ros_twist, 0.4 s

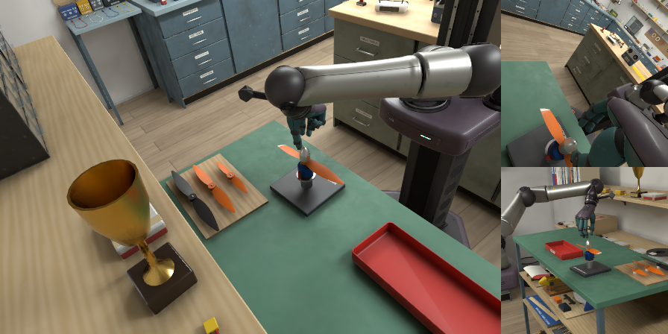R 502 -23 184, 0 0 -100, -83 -55 0, 37, tips 15 21 125, 23 73 125, 6 73 125, -10 40 66, -21 39 60. Camera 904 517 711, -31 -68 -67, -83 53 -15

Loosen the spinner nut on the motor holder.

twist: {linear: {x: -0.002, y: 0.006, z: -0.078}, angular: {x: 0.00, y: 0.00, z: 0.00}}
gripper: {position: 0.030}
thumb: {thumb_x: 0.000, thumb_y: 0.006, thumb_z: 0.000}
index: {index_x: 0.000, index_y: -0.005, index_z: -0.001}
middle: {middle_x: 0.000, middle_y: -0.006, middle_z: 0.000}
ring: {ring_x: -0.002, ring_y: 0.000, ring_z: 0.000}
little: {little_x: 0.000, little_y: 0.000, little_z: 0.000}
